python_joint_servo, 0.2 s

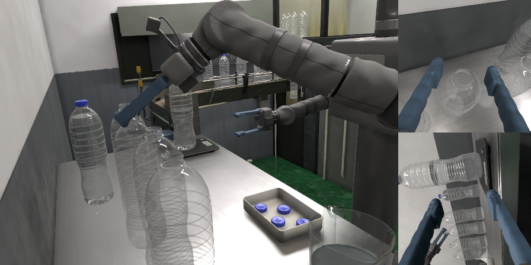R joints -59 35 26 137 -132 -8 -93, 374 -384 75, 99 16 0, 0 0 -100, 70. L joints 87 31 -60 72 -140 76 -3, 817 188 308, 77 -25 -59, -31 -95 0, 66. Camera 811 816 437, -20 -94 -29, -97 23 -8
right.servo_j([-1.035, 0.608, 0.460, 2.396, -2.306, -0.145, -1.628])
right.gripper.move(0.070)
left.servo_j([1.525, 0.549, -1.056, 1.254, -2.443, 1.329, -0.045])
left.gripper.move(0.066)

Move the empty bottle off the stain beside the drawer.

left.servo_j([1.525, 0.549, -1.056, 1.253, -2.442, 1.329, -0.046])
left.gripper.move(0.070)
